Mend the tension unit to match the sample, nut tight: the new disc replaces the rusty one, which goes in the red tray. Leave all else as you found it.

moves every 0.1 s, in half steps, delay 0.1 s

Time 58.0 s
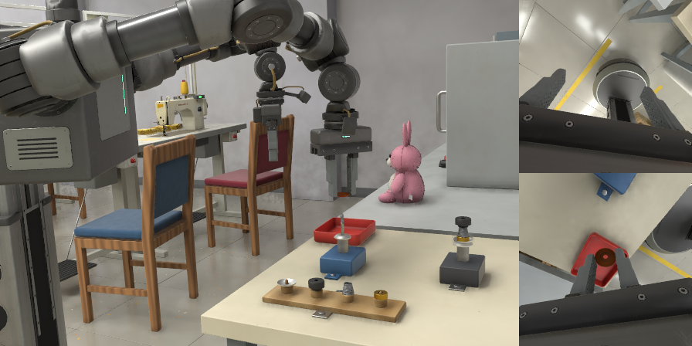C510 R537568531500600500404500472029e499479483 L506558604500600500496500400110e487480660

R508554572
R506554550
R505546528
R503532512
R500520504
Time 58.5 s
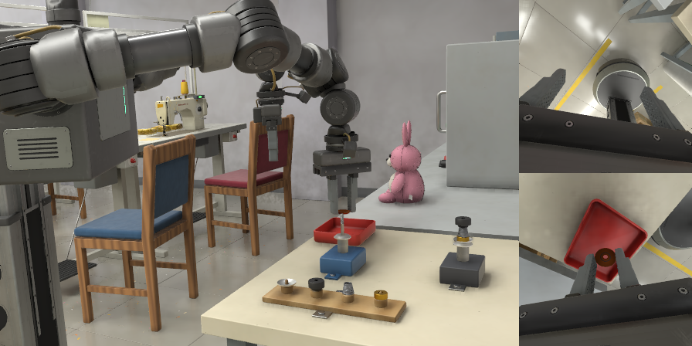C510 R539581545500600500404500472029e498490502 L506558604500600500496500400110e487480660

hold
hold
hold
R500508498
R500520498
R500532500
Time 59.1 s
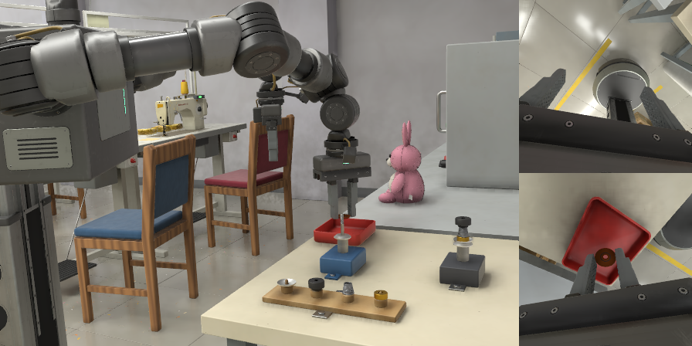C510 R539583545500600500404500472029e498493503 L506558604500600500496500400110e487480660

R500536500
R500534500
R500526500
R500514500
hold
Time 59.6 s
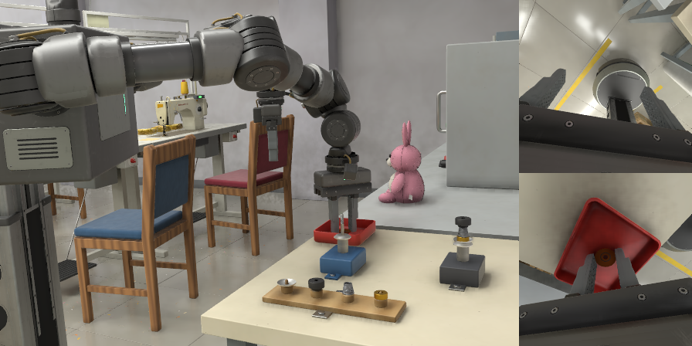C510 R540591545500600500404500472029e498498504 L506558604500600500496500400110e487480660

hold
hold
R500498500500500500513
hold
hold
hold
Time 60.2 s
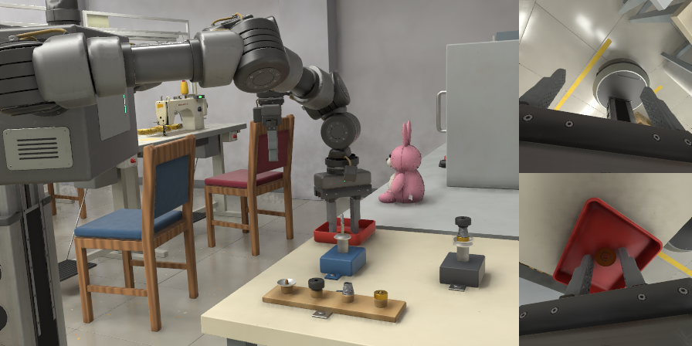C510 R540592545500600500404500472042e498499504 L506558604500600500496500400110e487480660

R500496500
R500488500
R498474500
R498462498
R497460488
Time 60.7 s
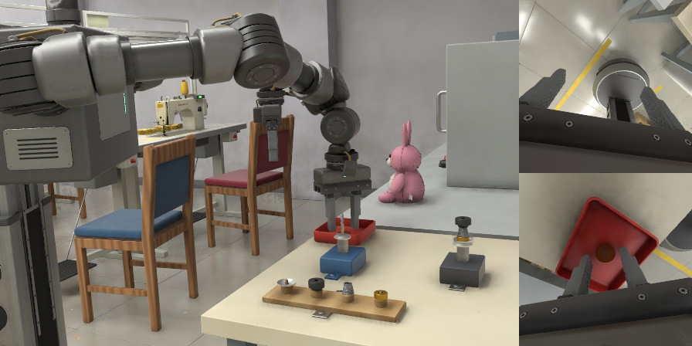C510 R539588545500600500404500472042e498497504 L506558604500600500496500400110e487480660

R489468471
R478476446
R469482421
R463486406
R458490402
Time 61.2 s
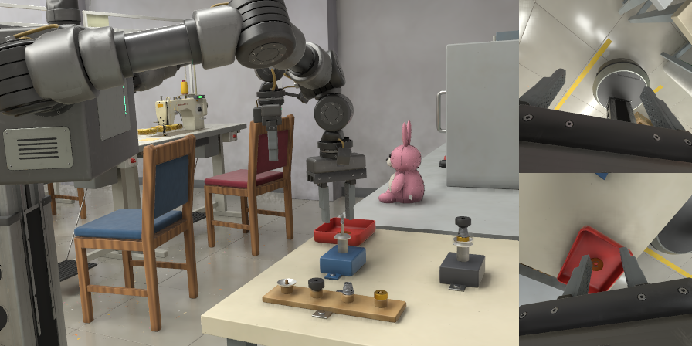C510 R534581533500600500404500472042e501489489 L506558604500600500496500400110e487480660

R456494400
R458496402
R458498400
R458498402
R458500400
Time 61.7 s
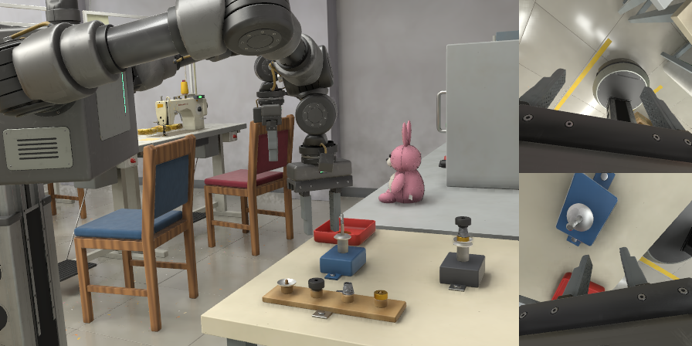C510 R523580507501600500404501472042e499484460 L506558604500600500496500400110e487480660

R458502402e469492407
R458504402e463490410
R458504402
R460506404
R463510410
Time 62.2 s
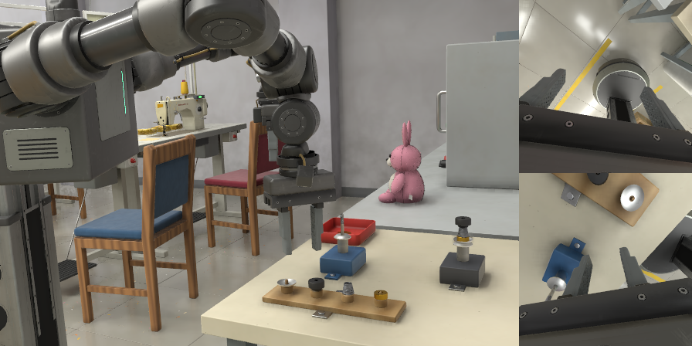C510 R512581482500600500404500472042e490483435 L506558604500600500496500400110e487480660

R467514421
R475518441
R484522464
R494526485
R498524496
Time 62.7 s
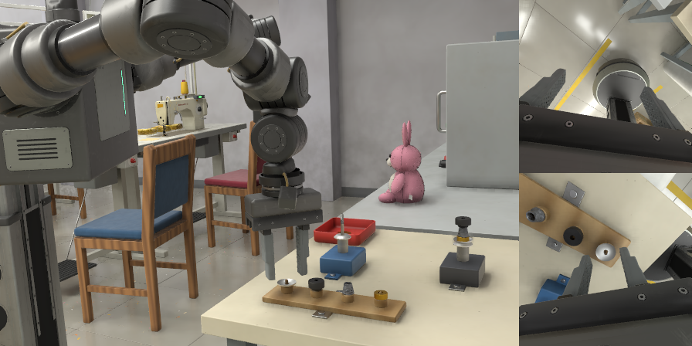C510 R506585466500600500404500472042e480486419 L506558604500600500496500400110e487480660

hold
hold
hold
R500500500500502500483
hold
R500500500500500500500
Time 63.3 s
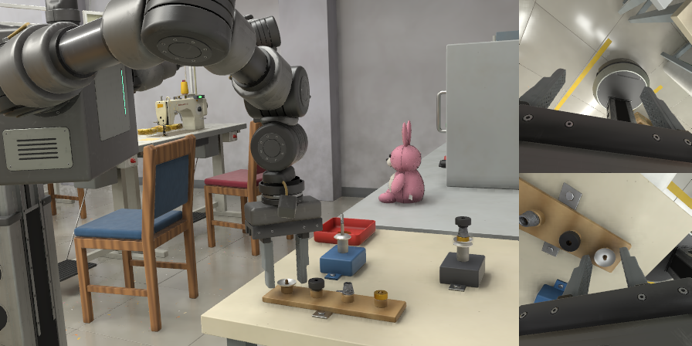C510 R506588466500600500404500473042e481488419 L506558604500600500496500400110e487480660

hold
hold
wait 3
R500492500
R500484500
R500470500
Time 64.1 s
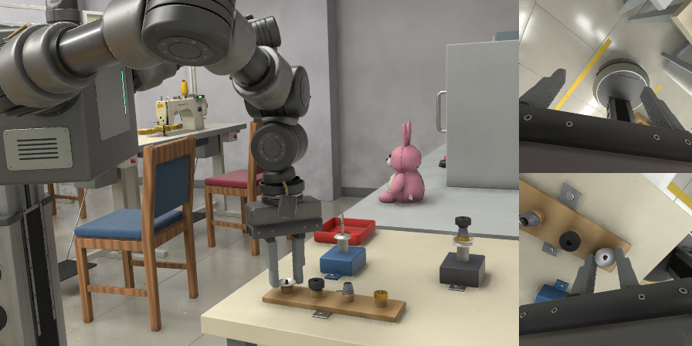C510 R506587466500600500404500473028e481488419 L506558604500600500496500400110e487480660

R502458504
R514442516e500456514
R528432533e510448533
R545434555
R559446572
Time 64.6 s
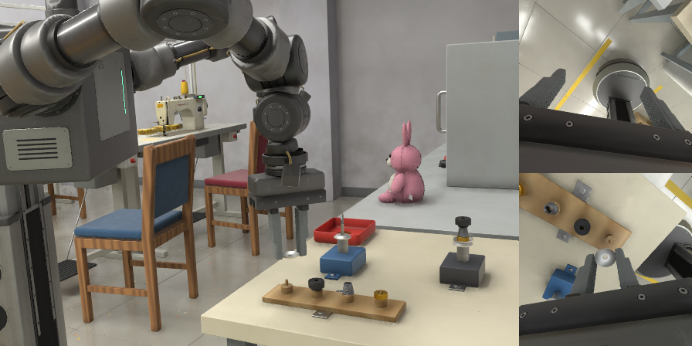C510 R509575469500600500404500473028e480479422 L506558604500600500496500400110e487480660

R568462581
R570472582
R566484579
R559492572
R545504553
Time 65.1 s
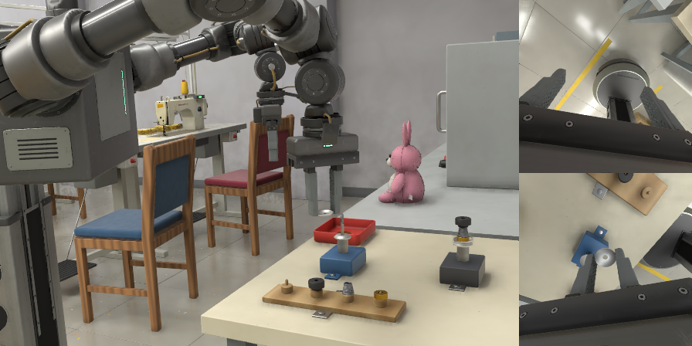C510 R525566488499600500404499473028e491474443 L506558604500600500496500400110e487480660

R530512535
R516512516
R505508505
hold
hold
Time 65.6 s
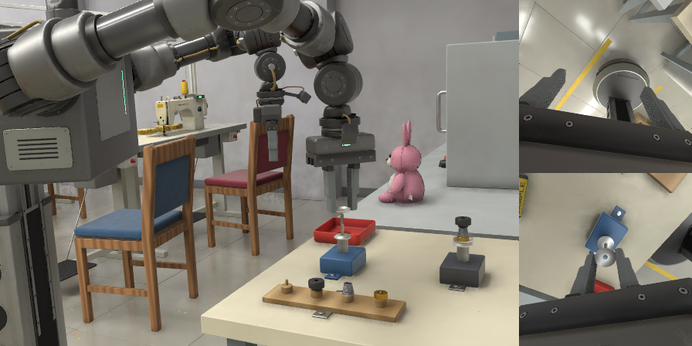C510 R533567497500600500404500473028e495476453 L506558604500600500496500400110e487480660

hold
hold
R500502500
R500504500
R500506500
R500506500
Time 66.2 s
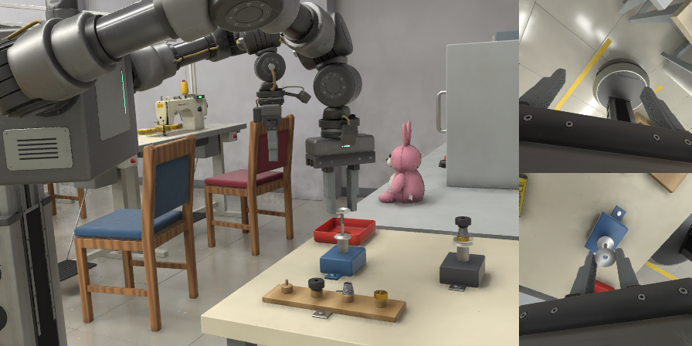C510 R532568497500600500404500473028e495476453 L506558604500600500496500400110e487480660

R500508500
R500510500
R498510500
R498510500
R500512500
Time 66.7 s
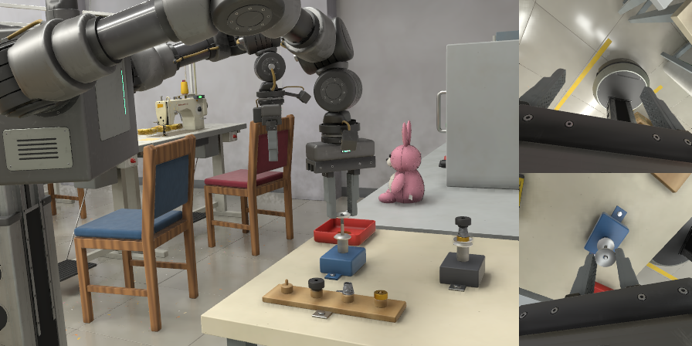C510 R532570497500600500404500473028e496478453 L506558604500600500496500400110e487480660

R500512498
R500510500
R500510500
R500510500
R500510500
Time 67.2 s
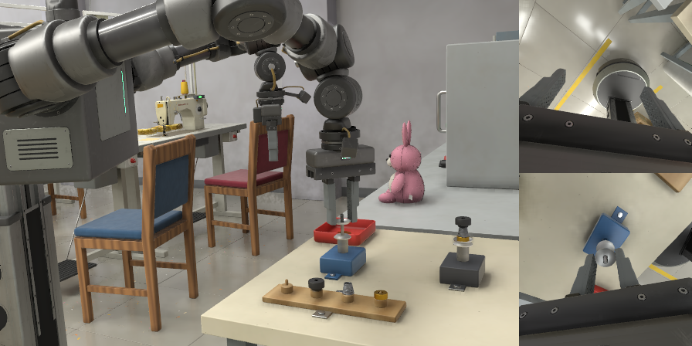C510 R532573497500600500404500473028e496480453 L506558604500600500496500400110e487480660

R500510500
R500512500
R500512500
R500510500
R500510500
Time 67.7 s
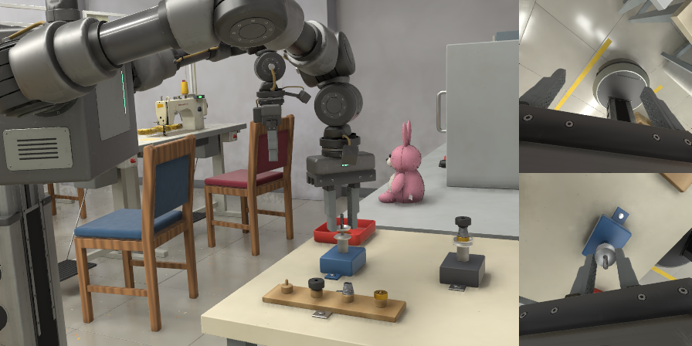C510 R532576497500600500404500473028e497482453 L506558604500600500496500400110e487480660

R500508500
R500506500
hold
hold
hold
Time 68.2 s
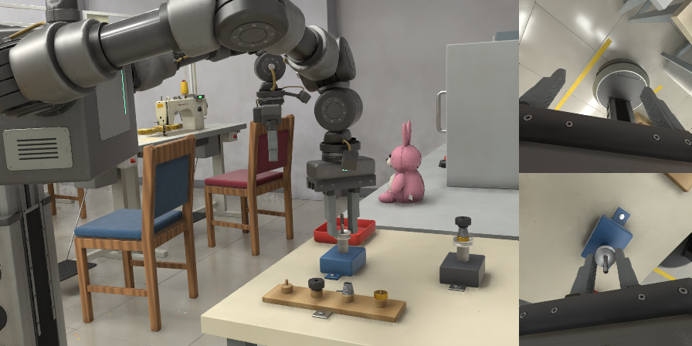C510 R532578497500600500404500473028e497483453 L506558604500600500496500400110e487480660

R500500500500500500510
R500500500500500500509
hold
hold
R498490498
R498474498
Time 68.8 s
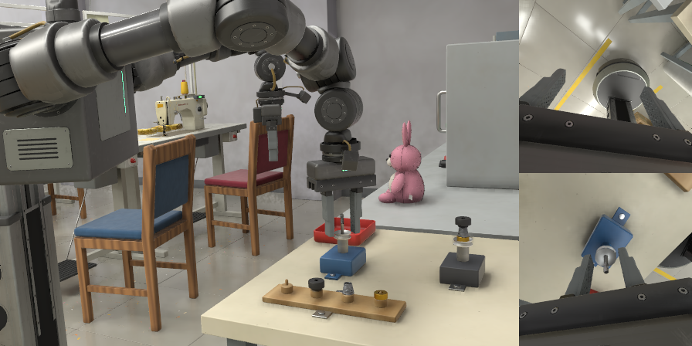C510 R532578497500600500404500473037e497483453 L506558604500600500496500400110e487480660

R500456500
R500442502
R501444490
R504460469e484466480
R507482441
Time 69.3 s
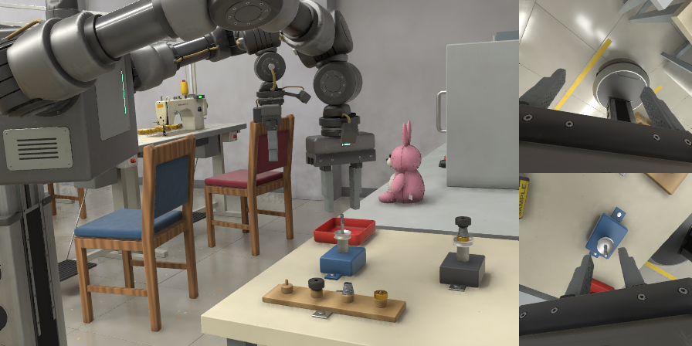C510 R533566495500600500404500473037e495476452 L506558604500600500496500400110e487480660

R512498414
R514510398
R516518393
R514526394
R514534398
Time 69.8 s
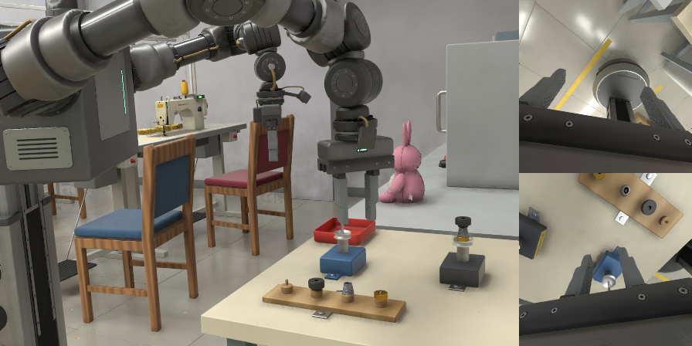C510 R536567472500600500404500473037e490475439 L506558604500600500496500400110e487480660

R513542404
R514552410
R510558428
R507560453
R503552477
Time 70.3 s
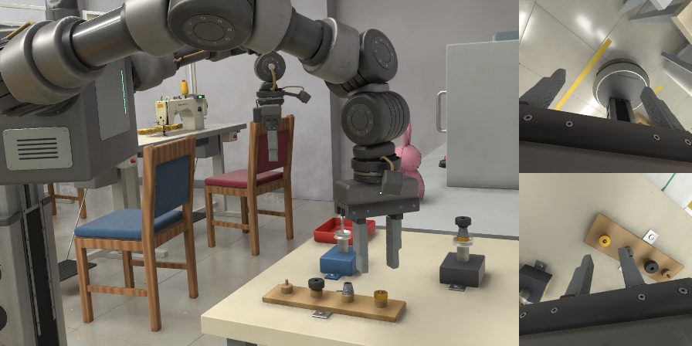C510 R539580450500600500404500473037e487483429 L506558604500600500496500400110e487480660

R501536492
R500520498
hold
hold
hold
